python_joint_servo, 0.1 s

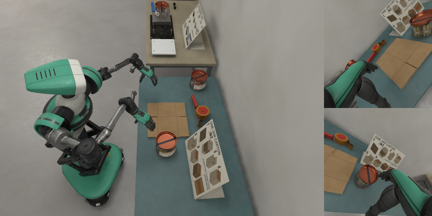R joints 111 21 -88 104 -114 89 -97, 496 37 1041, 0 0 -100, 100 0 0, 96, tips 15 -12 123, 21 106 124, 4 106 125, -13 107 122, -28 104 102. L joints -5 50 46 125 63 -94 3, 390 451 986, 0 0 -100, -100 0 0, 96, tips 15 12 123, 21 -106 124, 4 -106 125, -13 -107 122, -28 -104 102. Torso joints 230. Base. Camera 767 -756 2209, -13 63 -77, 97 25 4
right.servo_j([1.933, 0.372, -1.535, 1.821, -1.984, 1.553, -1.695])
right.gripper.move(0.096)
right.move_thumb(0.015, -0.012, 0.123)
right.move_index(0.021, 0.106, 0.124)
right.move_middle(0.004, 0.106, 0.125)
right.move_ring(-0.013, 0.107, 0.122)
right.move_little(-0.028, 0.104, 0.102)
left.servo_j([-0.095, 0.867, 0.797, 2.178, 1.105, -1.647, 0.054])
left.gripper.move(0.096)
left.move_thumb(0.015, 0.012, 0.123)
left.move_index(0.021, -0.106, 0.124)
left.move_middle(0.004, -0.106, 0.125)
left.move_ring(-0.013, -0.107, 0.122)
left.move_little(-0.028, -0.104, 0.102)
torso.move(0.230)
base.move(0.000, 0.000, 0.000)

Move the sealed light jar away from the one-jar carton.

right.servo_j([1.922, 0.363, -1.550, 1.785, -2.008, 1.517, -1.728])
right.move_thumb(0.015, -0.008, 0.124)
right.move_index(0.021, 0.101, 0.125)
right.move_middle(0.004, 0.101, 0.125)
right.move_ring(-0.013, 0.102, 0.122)
right.move_little(-0.028, 0.101, 0.104)
left.servo_j([-0.095, 0.868, 0.794, 2.176, 1.105, -1.645, 0.054])
